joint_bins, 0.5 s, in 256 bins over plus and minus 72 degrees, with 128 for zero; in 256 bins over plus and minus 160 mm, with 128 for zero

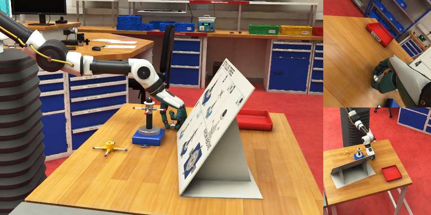R joints 47 -7 40 -8 -50 4, 681 -150 15, 0 0 -100, 100 4 0, 19, tips 15 30 125, 24 64 125, 6 64 125, -10 40 66, -21 39 59. Torso joints 408. Base. Camera 619 -1398 437, 2 96 -28, 100 -1 2

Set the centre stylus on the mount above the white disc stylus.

128 128 131 128 126 128 1 130 144 121 127 123 125 128 122 124 128 128 125 129 127 126 128 128 128 128
